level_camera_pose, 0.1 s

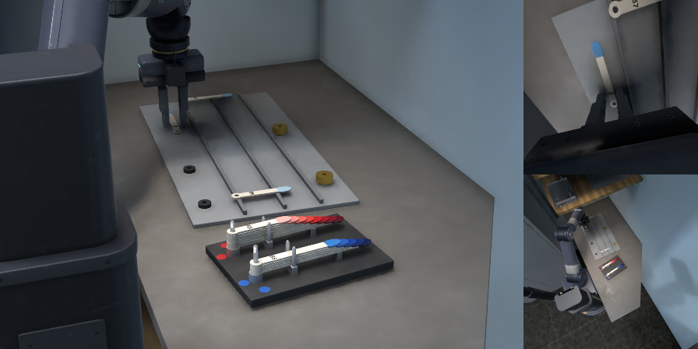R -165 595 1477, 0 100 0, 96 0 29, 21. Base. Camera 1402, 0 43 90, 100 1 0
R459649619500600500596500529021 B500500500

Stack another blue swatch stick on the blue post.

R459650619
